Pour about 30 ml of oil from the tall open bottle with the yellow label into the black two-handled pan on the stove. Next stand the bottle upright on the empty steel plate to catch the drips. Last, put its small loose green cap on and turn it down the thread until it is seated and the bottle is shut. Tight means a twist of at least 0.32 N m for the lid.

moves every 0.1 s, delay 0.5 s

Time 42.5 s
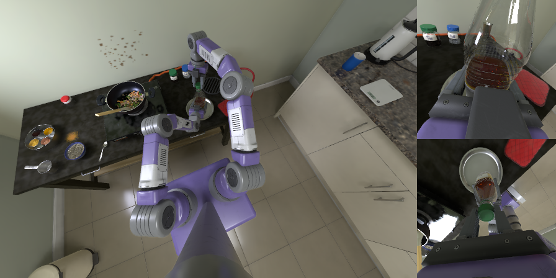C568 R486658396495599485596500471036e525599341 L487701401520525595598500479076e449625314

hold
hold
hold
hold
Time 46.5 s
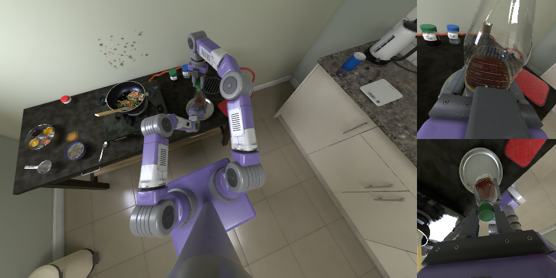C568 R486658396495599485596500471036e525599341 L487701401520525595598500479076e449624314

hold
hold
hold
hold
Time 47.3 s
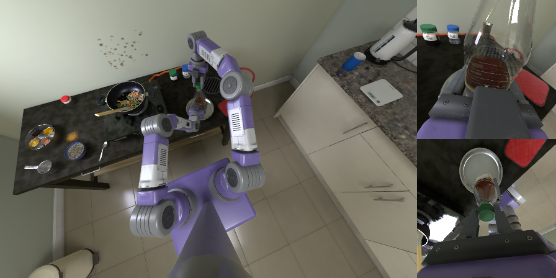C568 R486658396495599485596500471036e525599341 L487701401520525595598500479076e449624314

R501505502
R501498501
R501496499
R500496497
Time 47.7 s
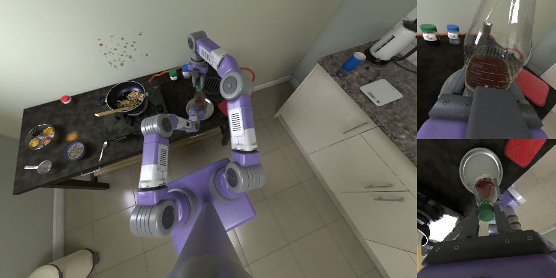C568 R486658396495599485596500471036e525599341 L487701401520525595598500479076e449624314

R499499498
R500502500
R500505501
R500506500
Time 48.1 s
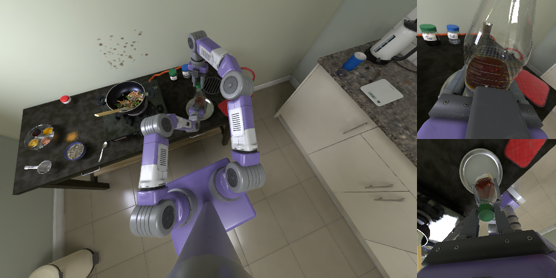C568 R486658395495599485596500471036e526598339 L487701401520525595598500479076e449624313

R500507500
R500507500
R500506500
R500503500
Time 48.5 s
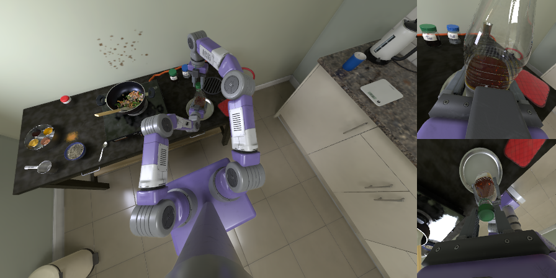C568 R486659395495599485596500471036e526598339 L487701401520525595598500479076e449624313

hold
R500502500
hold
hold
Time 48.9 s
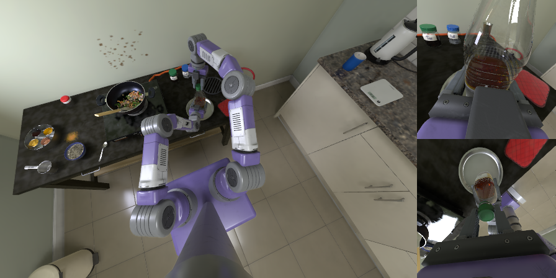C568 R486661395495599485596500471036e527598340 L487701401520525595598500480076e449624313

hold
hold
R500502500499505500500
R500502500499512500500
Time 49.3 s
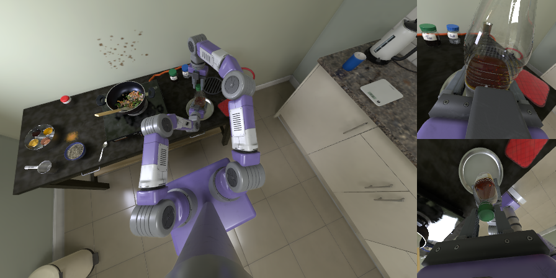C568 R486661395495599486596500471036e527598340 L487701401520525595598500479076e449624313

R500502500499522500500
R500502500499531500500
R500502500499539500500
R500502500499545500500
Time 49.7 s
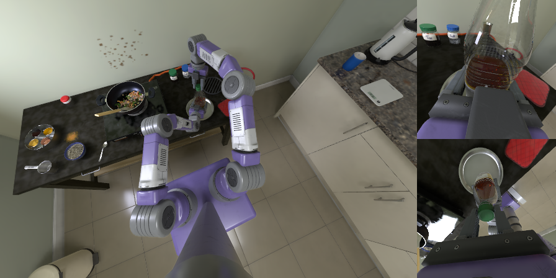C568 R486661395495599486595500468036e527598340 L487701401520525595598500479076e449624313

R500502500499547500500
R500502500499548500500
R500502500499548500500
R500502500500547500500
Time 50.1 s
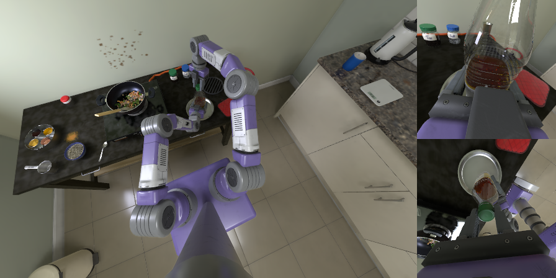C568 R485661396488599490566500425036e530594338 L487701401520525595598500479076e449624313

R501502500500547500500
R501502500499547500500
R501502500499547500500
R500502500500547500500
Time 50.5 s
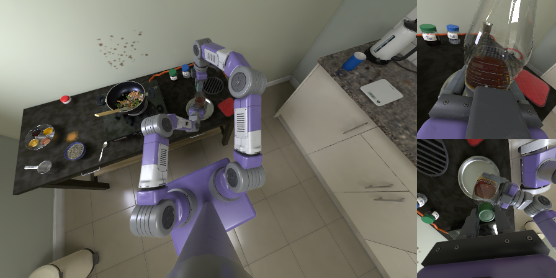C568 R485661396485599499508500400036e532587334 L487701401520525595598500479076e449624313

R500502500500547500500
R500502500500547500500
R501502500500547500500
R501502500500547500500
